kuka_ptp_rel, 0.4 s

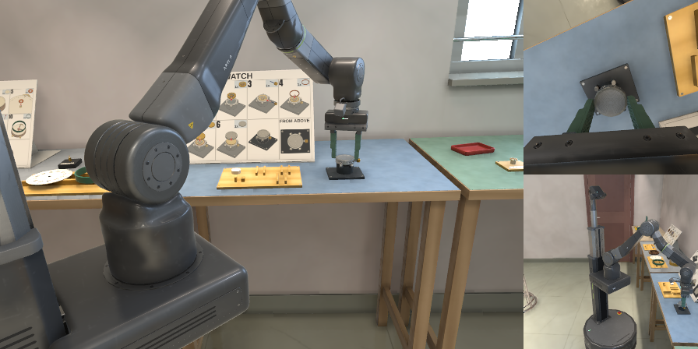R joints -14 56 63 0 61 -18, 679 93 61, 1 0 -100, -54 84 0, 52. Torso joints 459. Base. Camera -140 -561 403, 58 73 -36, 77 -63 -4

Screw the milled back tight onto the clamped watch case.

PTP_REL {A1 -0.07, A2 -0.04, A3 0.17, A4 -0.21, A5 -0.27, A6 46.59}
GRIP(49.4)
